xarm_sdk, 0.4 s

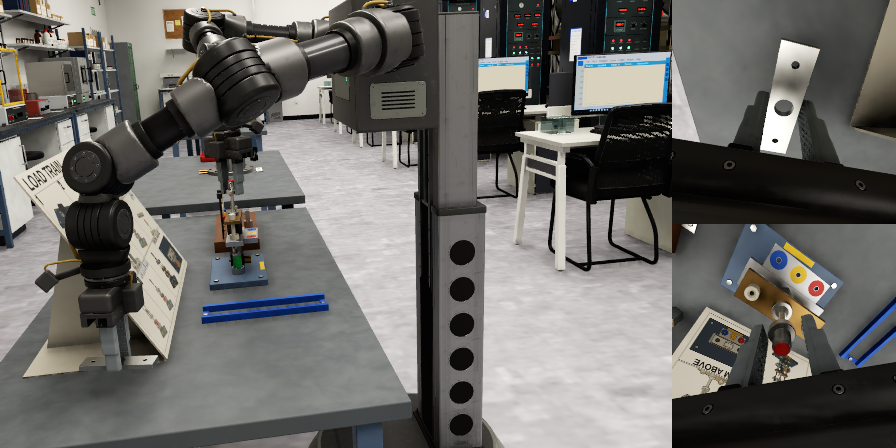R 401 5 968, -1 0 -100, -73 68 1, 34. L 575 533 822, 0 1 -100, -16 -99 -1, 30. Base. Camera 351 1436 1242, -13 -96 -25, -99 14 -5
right.set_servo_cartesian([400.6, 4.6, 967.9, 179.4, -0.3, -133.2])
right.set_gripper_position(263)
left.set_servo_cartesian([574.5, 533.1, 822.4, -179.4, -0.2, -9.4])
left.set_gripper_position(231)
base.move(0.0, 0.0, 0.0)

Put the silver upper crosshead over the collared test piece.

right.set_servo_cartesian([401.2, 4.2, 969.8, 179.3, -0.2, -133.3])
left.set_servo_cartesian([542.4, 497.0, 909.4, -179.8, 0.0, -19.6])
left.set_gripper_position(0)
base.move(0.1, 0.0, 0.0)
